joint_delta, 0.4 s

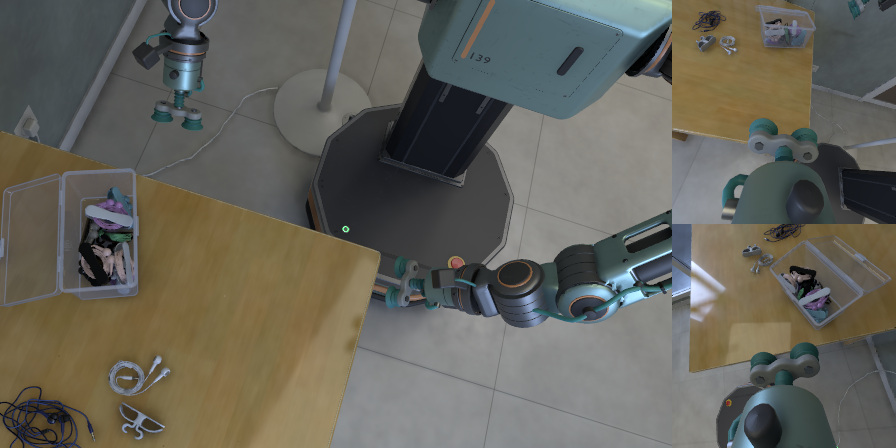R joints 164 25 -57 137 -34 2 124, 372 -478 185, 59 7 -80, 2 -100 -8, 40. L joints 123 7 38 100 -13 -19 109, 510 -92 181, -4 -75 -66, -100 3 3, 40. Torso joints 597. Camera 828 -226 1075, -39 3 -92, -27 95 14

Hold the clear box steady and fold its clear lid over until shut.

R413642427363290448338500 L380437554487443688476500
